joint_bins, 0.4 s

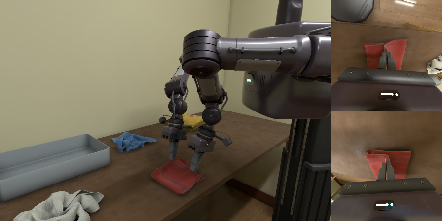R joints 83 54 -111 120 -50 -16 18, 391 -127 869, 13 28 -95, -75 -61 -28, 3. L joints 93 -10 -119 109 -73 -21 157, 321 -40 866, 30 6 -95, 74 61 27, 3. Torso joints 773. Base. Camera 510 679 1271, -11 -96 -25, -99 10 2

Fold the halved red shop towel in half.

122 134 124 130 136 123 119 1 121 118 124 121 128 123 133 3 128 128 128 128
